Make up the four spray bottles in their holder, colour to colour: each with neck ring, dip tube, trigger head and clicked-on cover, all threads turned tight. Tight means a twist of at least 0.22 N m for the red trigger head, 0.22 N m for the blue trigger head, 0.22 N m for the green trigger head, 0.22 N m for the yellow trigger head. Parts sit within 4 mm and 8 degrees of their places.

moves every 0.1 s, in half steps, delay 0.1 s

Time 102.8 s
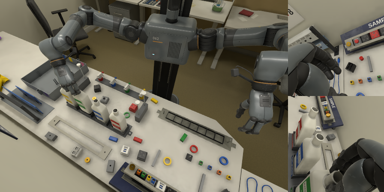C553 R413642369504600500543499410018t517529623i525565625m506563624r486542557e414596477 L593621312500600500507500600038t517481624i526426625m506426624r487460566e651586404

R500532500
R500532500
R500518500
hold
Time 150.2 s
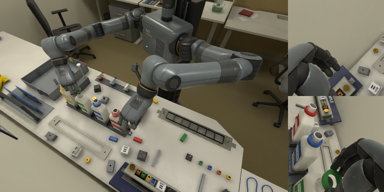C553 R413641369498600501540501408033t517522623i526572624m506571624r487542557e423617472 L490621313501600500565500576054t517489624i527418625m506418625r487460567e592587351

R502524500
R500526500
R500528500
R500530500
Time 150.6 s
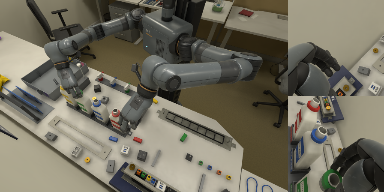C553 R413646369498600500540501408033t517522623i526572624m506571624r487542557e423620473 L490621313501600500565500576054t517489624i527418625m506418625r487460567e592587351

R500520500
hold
hold
Rt501508499i500496500m500496499r500501499
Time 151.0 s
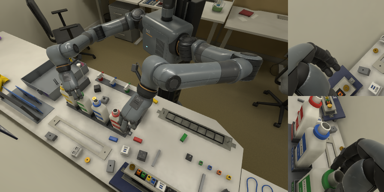C553 R413650369498600500540501408033t517522623i526572624m506571624r487542557e423622473 L490621313501600500565500576054t517489624i527418625m506418625r487460567e592587351

Rt500503500i500499500m500499500r500501500
Rt500499500i500501500m500501500r500499500
Rt500499500r500499501
Rt500498500i500502500m500502500
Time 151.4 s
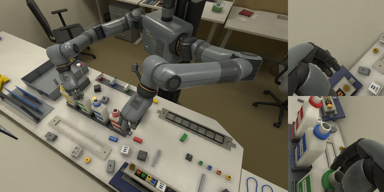C553 R413649369498600500540501408036t517520624i526573625m506572625r487542557e423622473 L490621313501600500565500576054t517489624i527418625m506418625r487460567e592587351

Rt500498500i500503500m500503500
Rt500495500i501506500m500507500r500500501
Rt500493500i501507500m500509500r500499505
Rr500499505
